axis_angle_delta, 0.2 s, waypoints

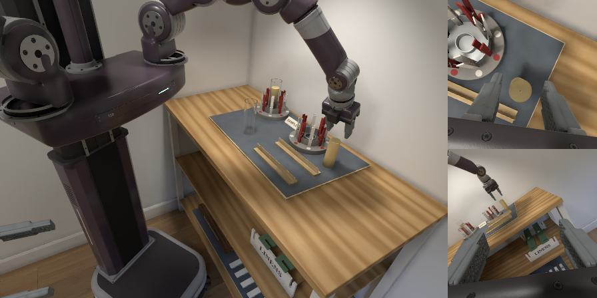R 259 -346 1019, 61 79 -7, 72 -58 -38, 94. L 566 420 976, 12 40 -91, 96 -28 0, 52. Base. Camera 625 -408 1408, -42 70 -57, 85 52 2

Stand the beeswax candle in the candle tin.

right position: 0.0 0.0 0.0; rotation: -0.34 -0.93 0.17 0.1
left position: 0.0 0.0 -0.1; rotation: -0.49 -0.86 -0.12 0.2
